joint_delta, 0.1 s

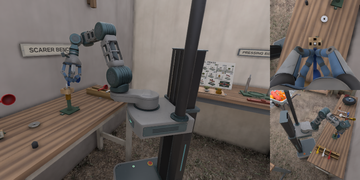R joints 21 36 20 91 -67 70 76, 511 -234 206, 16 35 -93, 37 -89 -27, 13, tips 0 -14 156, 14 0 156, 0 18 157, -17 0 157. Torso joints 574. Base. Camera 311 680 444, -24 -91 -33, -97 24 4

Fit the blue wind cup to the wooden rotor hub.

R472533483529557490436487t500511494i480500488m500479489r520500489 B500500500
